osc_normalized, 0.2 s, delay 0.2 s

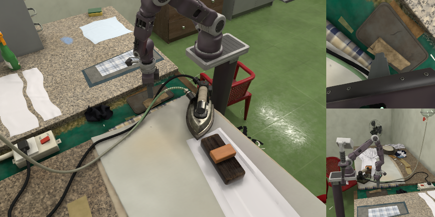R 396 -34 36, -1 3 -100, -53 -85 -2, 0. Camera 770 707 819, -35 -59 -73, -85 53 -2

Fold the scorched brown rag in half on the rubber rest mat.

[0.003, -0.005, -0.090, -0.018, -0.009, 0.000, 0.99]
